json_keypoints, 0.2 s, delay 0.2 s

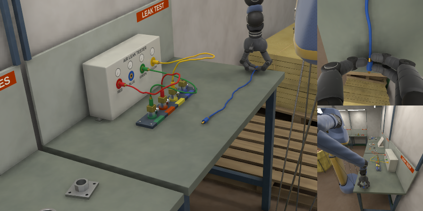R 361 -707 12, -3 -9 -100, 98 -20 -1, 7, tips 0 -17 158, 15 11 160, -15 15 160. Base. Camera 141 1365 852, 30 -85 -44, -95 -30 -7
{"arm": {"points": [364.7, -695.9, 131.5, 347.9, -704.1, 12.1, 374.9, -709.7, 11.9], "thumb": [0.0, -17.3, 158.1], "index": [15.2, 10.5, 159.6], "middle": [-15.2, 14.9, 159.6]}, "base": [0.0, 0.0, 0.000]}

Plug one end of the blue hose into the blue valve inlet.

{"arm": {"points": [357.9, -710.7, 214.0, 357.4, -687.3, 95.9, 375.7, -695.3, 95.9], "thumb": [0.0, -4.2, 151.3], "index": [15.2, 0.5, 154.6], "middle": [-15.2, 3.9, 154.6]}}
